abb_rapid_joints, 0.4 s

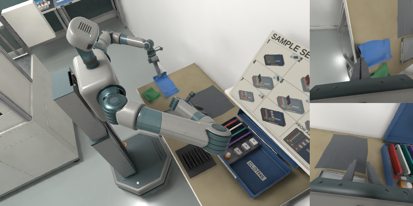R joints 81 47 -119 138 15 -81 107, 538 -217 83, 67 1 -74, 1 -100 0, 38. L joints 39 69 -61 117 88 -62 39, 456 299 37, 0 -45 -89, 1 -89 45, 2. Torso joints 749. Base. Camera 135 -803 1078, 12 63 -77, 90 -40 -18
T_ROB_R: MoveAbsJ [80.5,47.2,-118.9,137.7,15.4,-81.1,107.2], vmax, fine, tool0;
T_ROB_R: g_MoveTo 37.5;
T_ROB_L: MoveAbsJ [39.5,68.9,-60.6,116.7,87.6,-62.4,38.9], vmax, fine, tool0;
T_ROB_L: g_MoveTo 2.2;
Set_torso [748.8];
Set_base [0.0,0.0,0.0];

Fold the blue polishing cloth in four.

T_ROB_L: MoveAbsJ [44.7,64.0,-63.4,121.7,74.9,-75.3,53.0], vmax, fine, tool0;
T_ROB_L: g_MoveTo 0.0;
